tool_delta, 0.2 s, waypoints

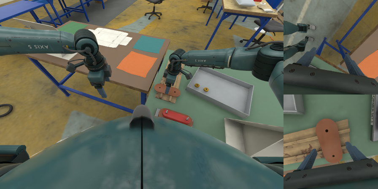R 167 517 426, 1 100 0, -36 1 -93, 88. L -166 385 313, 0 100 0, -4 0 100, 86. Base. Head 0 55. Camera 1419, 0 82 57, 100 0 0

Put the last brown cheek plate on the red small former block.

R500499515500500500500 L500500500 B500500500 E500500
